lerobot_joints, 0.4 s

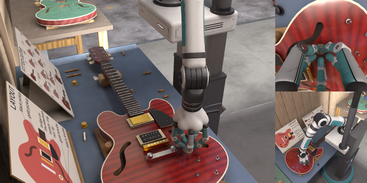R joints -71 51 101 0 28 43, 232 498 92, 0 0 -100, 89 47 0, 24, tips 0 -20 147, 18 -7 146, 12 16 146, -12 16 147, -19 -6 146. Torso joints 884. Base. Camera 634 1133 802, -29 -78 -56, -93 36 -3
{"j1.pos": -70.8, "j2.pos": 50.9, "j3.pos": 100.9, "j4.pos": 0.2, "j5.pos": 28.1, "j6.pos": 42.9, "grip.pos": 15, "thumb_x.pos": 0.0, "thumb_y.pos": -19.8, "thumb_z.pos": 146.9, "index_x.pos": 18.2, "index_y.pos": -6.8, "index_z.pos": 146.2, "middle_x.pos": 11.8, "middle_y.pos": 15.8, "middle_z.pos": 146.2, "ring_x.pos": -12.1, "ring_y.pos": 15.6, "ring_z.pos": 146.8, "little_x.pos": -18.9, "little_y.pos": -6.5, "little_z.pos": 146.5, "t1.pos": 883.9, "forward.pos": 0.0, "left.pos": 0.0, "turn_left.pos": 0.0}

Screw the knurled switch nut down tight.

{"j1.pos": -70.8, "j2.pos": 50.9, "j3.pos": 100.8, "j4.pos": 0.1, "j5.pos": 28.2, "j6.pos": -7.3, "grip.pos": 15, "thumb_x.pos": 0.0, "thumb_y.pos": -19.1, "thumb_z.pos": 146.9, "index_x.pos": 18.8, "index_y.pos": -6.3, "index_z.pos": 146.1, "middle_x.pos": 11.6, "middle_y.pos": 16.3, "middle_z.pos": 146.8, "ring_x.pos": -11.8, "ring_y.pos": 15.1, "ring_z.pos": 146.9, "little_x.pos": -18.9, "little_y.pos": -6.1, "little_z.pos": 146.4, "t1.pos": 883.9, "forward.pos": 0.1, "left.pos": 0.0, "turn_left.pos": 0.0}
